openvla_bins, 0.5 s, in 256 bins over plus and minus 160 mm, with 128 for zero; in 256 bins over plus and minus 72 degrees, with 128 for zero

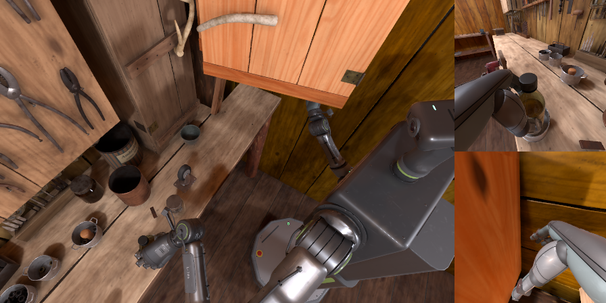R 365 -351 1097, -70 -69 -17, 58 -70 42, 114, tips 18 -13 147, 25 124 148, 5 125 149, -15 125 145, -33 123 122. L -296 357 871, -43 22 88, 64 -61 46, 59, tips 18 -18 148, 25 -94 149, 5 -95 149, -15 -86 145, -32 -89 130. Camera 2032, 2 -54 -84

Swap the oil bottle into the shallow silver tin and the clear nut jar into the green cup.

128 128 128 128 128 128 255 128 128 128 128 128 128 128 128 128 128 128 128 128 128 128 128 127 128 128 128 128 139 126 147 131 129 116 130 128 119 130 128 126 128 128 127 128
